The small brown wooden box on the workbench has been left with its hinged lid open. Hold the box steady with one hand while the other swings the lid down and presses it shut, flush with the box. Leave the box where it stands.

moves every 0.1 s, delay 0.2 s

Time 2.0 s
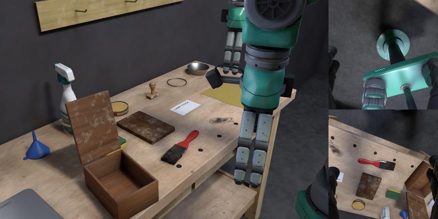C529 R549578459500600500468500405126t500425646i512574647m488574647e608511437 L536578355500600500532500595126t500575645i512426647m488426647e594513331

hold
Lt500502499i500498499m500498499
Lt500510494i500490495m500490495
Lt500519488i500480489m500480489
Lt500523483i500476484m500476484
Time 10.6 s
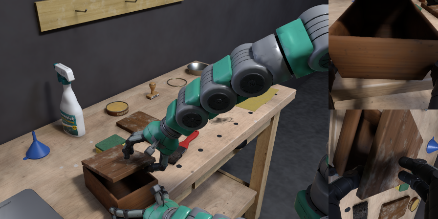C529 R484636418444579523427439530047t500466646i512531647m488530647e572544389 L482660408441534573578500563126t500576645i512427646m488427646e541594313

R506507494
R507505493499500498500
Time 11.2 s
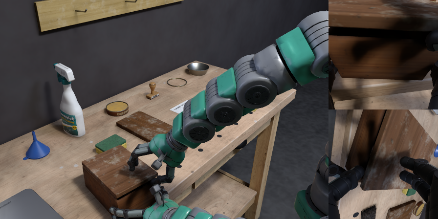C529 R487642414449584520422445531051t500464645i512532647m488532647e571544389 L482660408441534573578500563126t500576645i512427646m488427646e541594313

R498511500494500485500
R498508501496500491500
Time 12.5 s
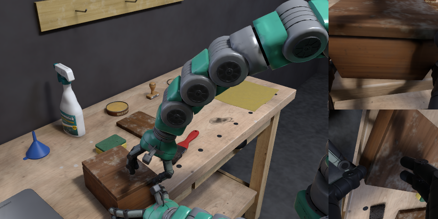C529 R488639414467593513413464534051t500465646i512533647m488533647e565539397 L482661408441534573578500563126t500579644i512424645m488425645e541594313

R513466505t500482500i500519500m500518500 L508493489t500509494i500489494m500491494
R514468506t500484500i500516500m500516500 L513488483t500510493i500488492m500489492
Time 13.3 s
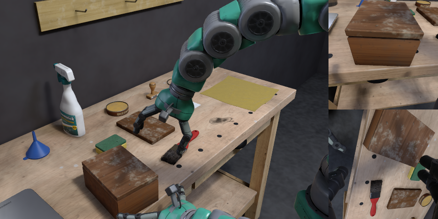C529 R499613418466593513413464534105t500438646i512561647m488560647e581527400 L494646393441534573578500563126t500589636i512412637m488412638e553581298

L507486493
L503492497
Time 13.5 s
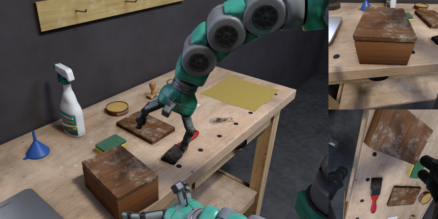C529 R499612418467593513413464534105t500438646i512561647m488560647e582527400 L495642391441534573578500563126t500589637i512412637m488412638e557578294

L501497499
hold
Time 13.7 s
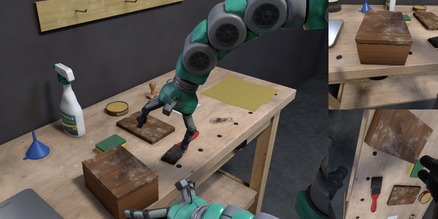C529 R499612418467593513413464534105t500438646i512561647m488560647e582527400 L497640389441534573578500563126t500589637i512412637m488412638e558577293

hold
hold
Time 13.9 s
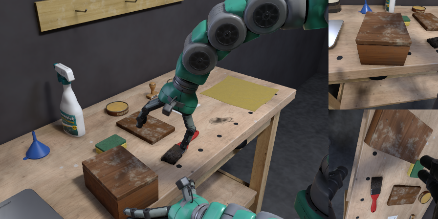C529 R499612418467593513413464534105t500438646i512561647m488560647e582527400 L497639389441534573578500563126t500589637i512412637m488412638e558577293

hold
hold
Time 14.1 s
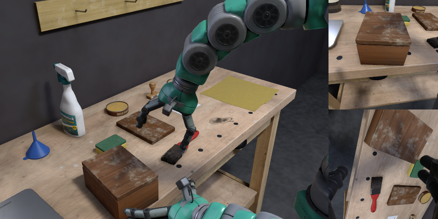C529 R499612418467593513413464534105t500438646i512561647m488560647e582527400 L497639389441534573578500563126t500589637i512412637m488412638e558577293

hold
hold
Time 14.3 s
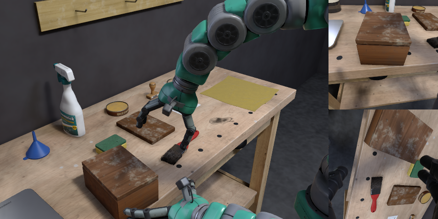C529 R499612418467593513413464534105t500438646i512561647m488560647e582527400 L497639389441534573578500563126t500589637i512412637m488412638e558577293

hold
hold
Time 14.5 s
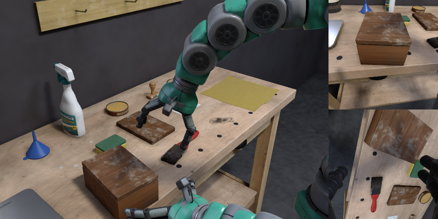C529 R499612418467593513413464534105t500438646i512561647m488560647e582527400 L497639389441534573578500563126t500589637i512412637m488412638e558577293

hold
hold
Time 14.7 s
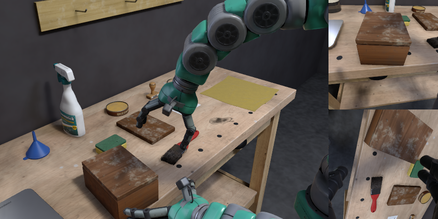C529 R499612418467593513413464534105t500438646i512561647m488560647e582527400 L497639389441534573578500563126t500589637i512412637m488412638e558577293

done
